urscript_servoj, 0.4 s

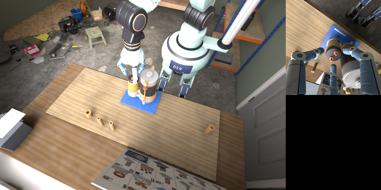R joints 26 14 109 6 48 -122, 386 -195 974, 0 0 -100, -3 100 0, 57, tips 0 -36 146, 32 19 146, -32 19 146. Torso joints 251. Base. Camera 781 -19 1438, -55 -17 -82, -35 93 4
servoj([0.4624, 0.2450, 1.9108, 0.0973, 0.8432, -2.1213])
rq_move(153)
set_thumb([0.000, -0.036, 0.146])
set_index([0.032, 0.019, 0.146])
set_middle([-0.032, 0.019, 0.146])
set_torso([0.251])
set_base([0.000, 0.000, 0.0000])

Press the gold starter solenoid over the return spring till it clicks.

servoj([0.4643, 0.2270, 1.8951, 0.0948, 0.8787, -2.1189])
rq_move(151)
set_thumb([0.000, -0.037, 0.146])
set_middle([-0.031, 0.019, 0.146])
